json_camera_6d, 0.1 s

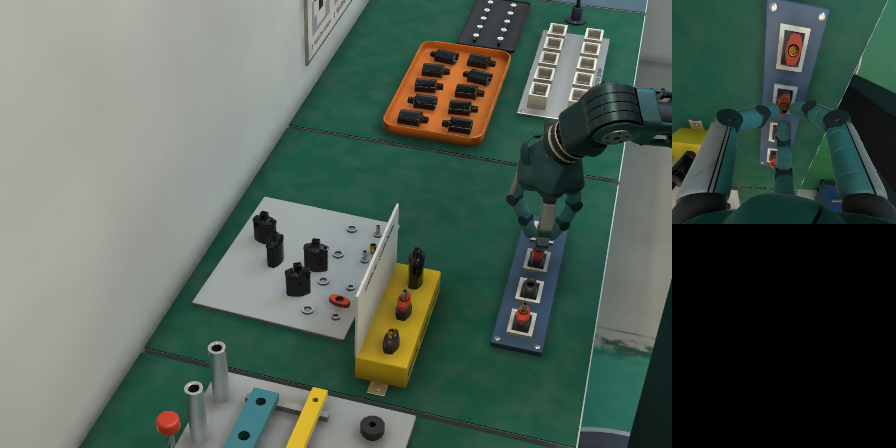R 298 14 1467, 0 79 62, 78 39 -50, 15, tips 0 -16 152, 14 8 153, -14 8 153. Base. Camera 979, 0 -79 -62
{"arm": {"position": [0.298, 0.014, 1.467], "rotation": [0.630, -0.481, 0.610, 0.777, 0.387, -0.497], "gripper": 0.015, "thumb": [0.000, -0.016, 0.152], "index": [0.014, 0.008, 0.153], "middle": [-0.014, 0.008, 0.153]}, "base": [0.000, 0.000, 0.000]}

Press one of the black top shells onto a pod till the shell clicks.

{"arm": {"position": [0.284, -0.010, 1.448], "rotation": [0.638, -0.477, 0.604, 0.770, 0.391, -0.504], "gripper": 0.030, "thumb": [0.000, -0.024, 0.152], "index": [0.020, 0.012, 0.152], "middle": [-0.020, 0.012, 0.152]}, "base": [0.000, 0.000, 0.001]}
